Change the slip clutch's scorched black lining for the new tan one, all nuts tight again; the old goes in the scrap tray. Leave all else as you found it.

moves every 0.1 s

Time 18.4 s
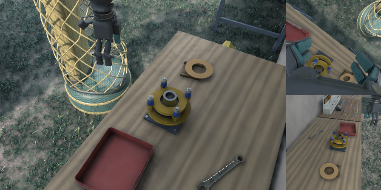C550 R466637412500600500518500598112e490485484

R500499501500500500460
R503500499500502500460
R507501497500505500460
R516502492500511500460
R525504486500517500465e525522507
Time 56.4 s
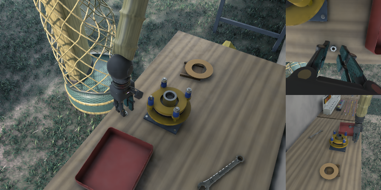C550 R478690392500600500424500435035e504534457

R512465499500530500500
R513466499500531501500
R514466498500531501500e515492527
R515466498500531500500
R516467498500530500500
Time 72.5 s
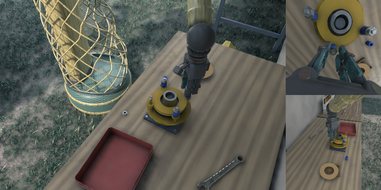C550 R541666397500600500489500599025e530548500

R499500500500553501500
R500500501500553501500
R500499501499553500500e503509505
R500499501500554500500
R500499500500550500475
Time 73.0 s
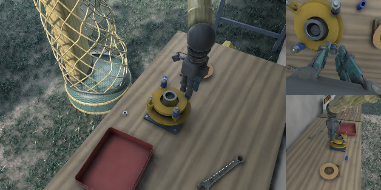C550 R541666397500600500571500571025e532554504

R500500500500531500500
R500500501500511500500
R499500501500502500500
R499500501500496500500
R499500501500478500500
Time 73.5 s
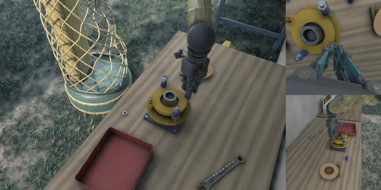C550 R541666397500600500584500554013e533556505

R499500501500458500500
R499500501500448500500
R499500501500446500500e496486491
R499500501500446500500
R499500501500446500500
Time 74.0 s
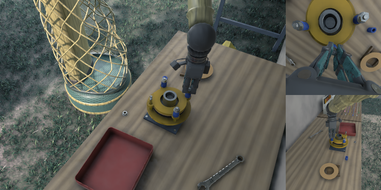C550 R541666397500600499516501599013e531550502

R499500501500446500500
R500500501500446500500
R499500501501446499500
R499500501501446499500e492483486
R499500501500446500500
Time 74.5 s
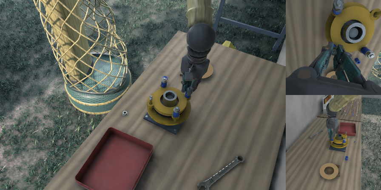C550 R541666397500600500426500567013e528543497

R499500501500445500500e491482486
R500500501500444500500
R499499501501444500500
R499499501501444500500e486480480
R499499501500443500500
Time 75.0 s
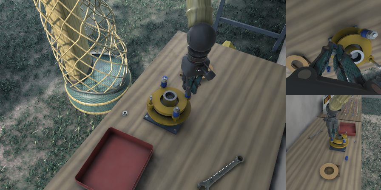C550 R541666397500600500408500461013e523533489

R499499501501442499500
R499499501501442499500
R499499501501442500500e481481476
R499499501501441500500
R499499501501441499500
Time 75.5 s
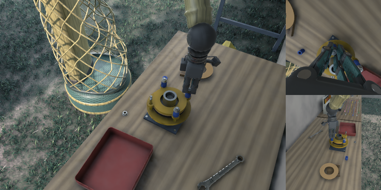C550 R541666397500600500481500402013e514524478

R499499501501441499500e476484473
R499499501501442500500
R499499501501442500500e474487471
R500499501501443499500
R499499501501461499500
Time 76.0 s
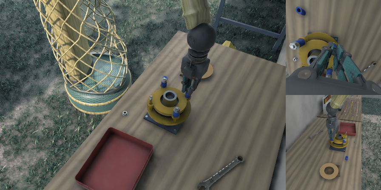C550 R541666397500600500578500437013e501517465

R499499501501484500500
R500499501
R500499501500500500500
hold
R500499501500501500512
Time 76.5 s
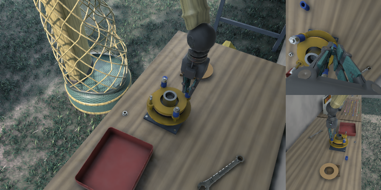C550 R540666397500600500586500449013e500516463

hold
R500499501500500500500
hold
R499499500500502500500
R499499500500520500500
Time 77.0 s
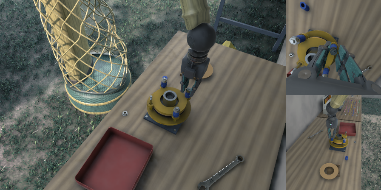C550 R540666397500600500583500445025e500516463

R500500501500542500500
R501500502500555500500e522510524
R500499501500558501500
R499499500500559501500e522513525
R500500500499558500500
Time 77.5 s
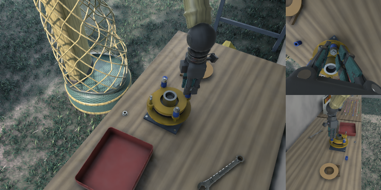C550 R540666397500600501496501400025e511522475

R500500501499558500500
R500499501500559500500e519517524
R500499501500559501500
R499500500500558501500e516519520
R500500500500557500500
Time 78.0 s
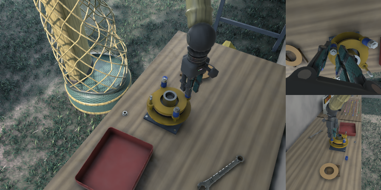C550 R541666397500600500410500457025e521531487

R499500500500556500500
R499500501500556501500e512518517
R500499501500556501500
R500499501499555500500
R500500500499554500500
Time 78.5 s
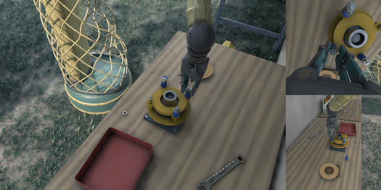C550 R541666397500600500412500547025e528541496

R500500501500553500500e507516510
R500500500500553500500
R499500500500553501500
R500500501500553501500e504511508
R500499501500554500500
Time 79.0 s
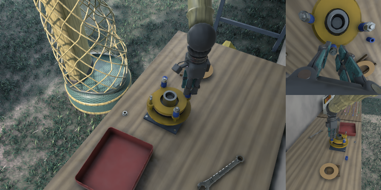C550 R541666397500600500491500600025e531549501

R499499501500554500500
R499500500500553500500
R500500500500553500500
R500499500500553500475
R500500501500539501500
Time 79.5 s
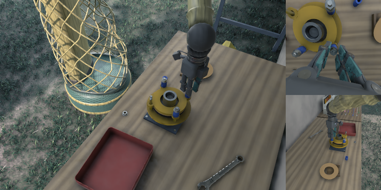C550 R541666397500600500583500556017e533555505

R500500501500518500500
R499500501500505500500
R499500501500500500500
R499500501500486500500
R499500501500465500500e498492495
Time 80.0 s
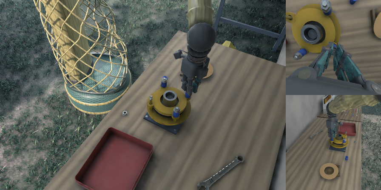C550 R541666397500600500580500560013e533556505

R499500501500451500500
R499499501500446500500
R499499501500446500500
R499499501500446500500e495484490
R499499501500446500500
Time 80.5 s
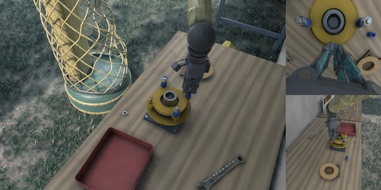C550 R541666397500600499494501600013e531550502

R499499501500446499500
R499499501501446500500
R499499501500446500500
R499499501500446499500
R499499501501446500500e491482485
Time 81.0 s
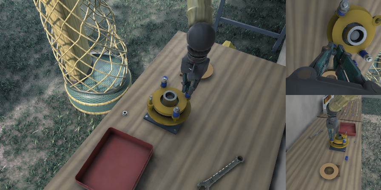C550 R541666397500600499413500549013e528543497

R499499501501446500500
R499499501501446499500
R499499501500445499500
R499499501500444500500e487481482
R499499501501444500500
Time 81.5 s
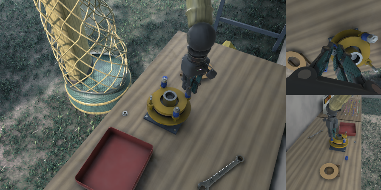C550 R541666397500600499412500452013e523533489

R499499501501444500500
R499499501501443500500e483481478
R499499501501442499500
R499499501501442499500
R499499501501441500500e478483474
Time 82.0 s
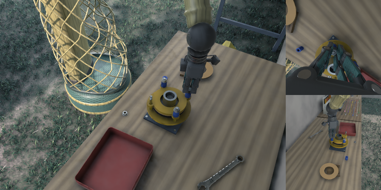C550 R541666397500600500500500400013e514524478

R499499501501441500500
R499499501501441499500
R499499501501441500500
R500499501501449500500e477490476
R500499501501471499500
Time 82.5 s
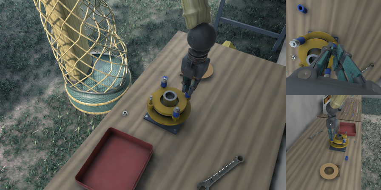C550 R541666397500600500584500446013e502517465

R500499501501490500500
hold
R500499501500500500500
R500499501500501500512
hold
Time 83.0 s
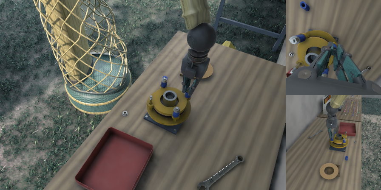C550 R540666397500600500586501449019e500517464

R499499501500500500500
hold
R500499500500507500500
R500499500500529500500
R500500501500549500500
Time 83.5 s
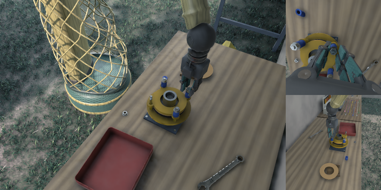C550 R540666396500600501575500434025e503517466

R500500502500557501500e523511526
R500499501499559501500
R500499501499559500500
R500500501500558500500e520516523
R500500500500558500500
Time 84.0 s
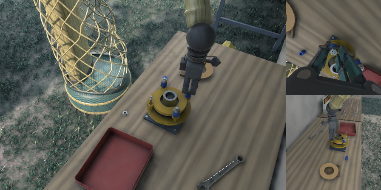C550 R540666397500600501467501406025e515525480

R499500500500558501500e518518522
R500499501500557501500
R500499501500557500500
R500500501499556500500e513518518
R499500500499556501500
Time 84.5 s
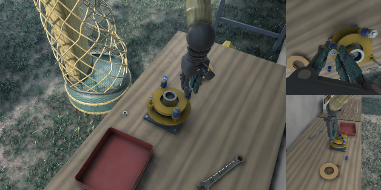C550 R541666397500600500404501473025e524534491

R499500500500554501500
R500500500500553500500e509517512
R500499500500553500500
R499499501500553500500e507514511
R500500501499553501500
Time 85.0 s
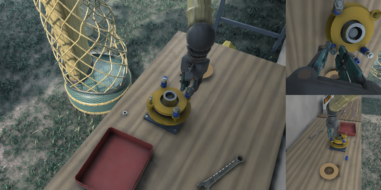C550 R541666397500600500432500573025e529543498

R500500501500554501500
R500500501500553500500e504511507
R499500500500553500500
R499499500500553500500
R500499500500553500500
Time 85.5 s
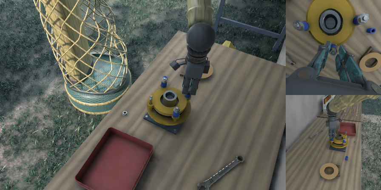C550 R541666397500600500524500597025e532551502

R500500501500553501500
R500500501500553501500
R500500500500552500475
R500499500500536500500
R500499500500515500500
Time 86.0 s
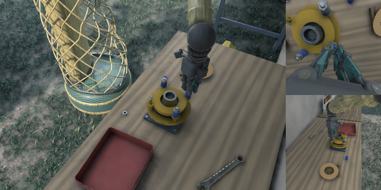C550 R541666397500600500587500549013e533557505

hold
R499500501499498500500
R499500501499482500500e499494498
R499500501500461500500
R499500501500449500500
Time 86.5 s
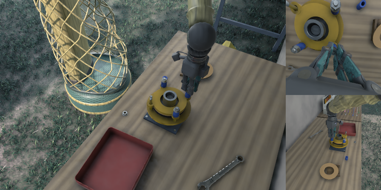C550 R541666397500600500564500577013e533555505

R499500501500446500500
R499500501500447500500
R499500501500447500500e496487491
R499500501500446500500
R499500501500446500500
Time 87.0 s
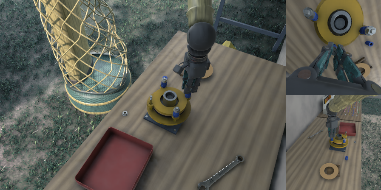C550 R541666397500600499470501595013e531549501

R499500501501446500500
R499500501501447500500e493484488
R499500501500447500500
R499500501500447499500
R499500501501446499500
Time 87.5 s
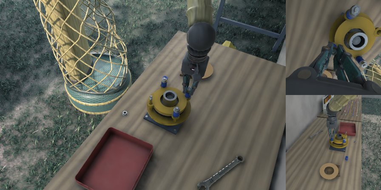C550 R541666397500600499404500528013e528541496

R499500501501446500500e489481484
R499499501500445500500
R499499501501444500500
R499499501501444500500e486481481
R499499501501444499500
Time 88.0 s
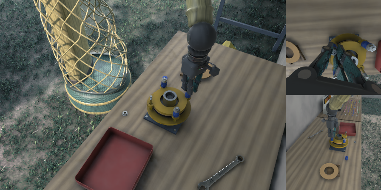C550 R541666397500600500420500440013e522532488

R499499501501443499500
R499499501501442500500e482482476
R499499501501441500500
R499499501501441499500
R499499501501441499500e477484473
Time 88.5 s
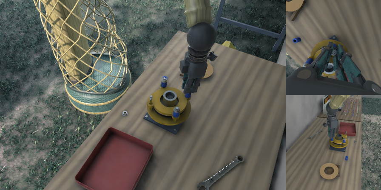C550 R541666397500600500516500401013e512522476

R499499501501442500500
R499499501501442500500e475487472
R500499501501452500500
R499499501501475499500
R500499501500493499500
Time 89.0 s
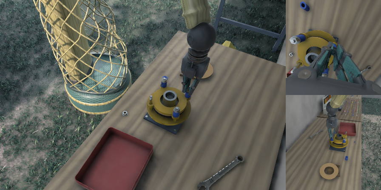C550 R540666397500600500586500449013e502517465

hold
hold
R500499501500501500512
hold
R500499501500500500500
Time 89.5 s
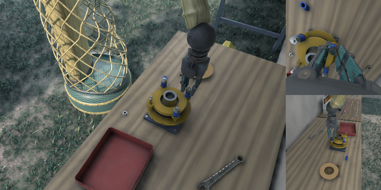C550 R541666397500600500586500449025e502517465

hold
R499499500500511500500
R499500500500534500500
R500500501500552501500e520510522
R501499502500558501500
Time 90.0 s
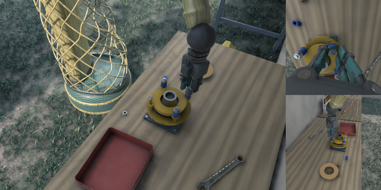C550 R541666397500600501546501411025e507519470

R500499501500558500500
R499499500499558500500
R499500501500558500500e520517524
R500500501500558500500
R500500500500558501500e517519521
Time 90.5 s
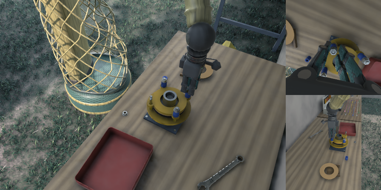C550 R540666397500600500444501417025e518528484

R500500501500557501500
R500500501500556500500
R500500501500556500500e512517517
R500499501500555501500
R500499500500554501500e510518514
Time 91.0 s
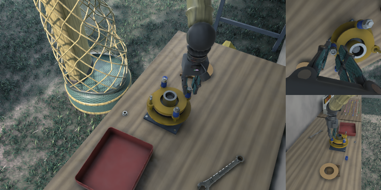C550 R541665397500600501400500507025e526538493

R500500500499554501500
R499500500499554500500e508516512
R500500501500553500500
R499499501500553500500
R500500500500553501500e505513509
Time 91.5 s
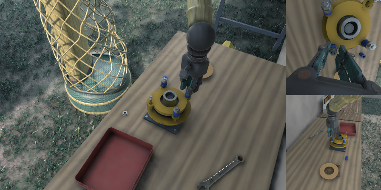C550 R541665397500600500443500582025e530546500

R500500501500553501500
R499500500500553500500
R499499501500554500500
R500499500500554500500
R501500501500553500500
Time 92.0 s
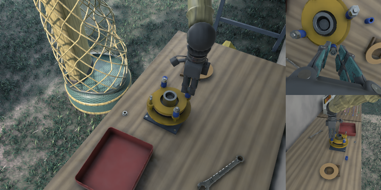C550 R541665397500600500547500588025e532553504

R500500500500553501500e502509505
R499500501500550501475
R500499500500531500500
R500499501500511500500
hold
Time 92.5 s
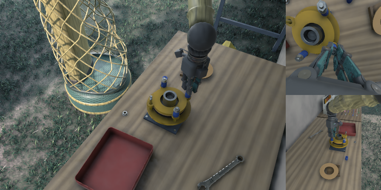C550 R541665397500600500587500549013e533557506

R499500501500496500500
R499500501500478500500
R499500501500458500500
R499500501500448500500
R499500501500446499500
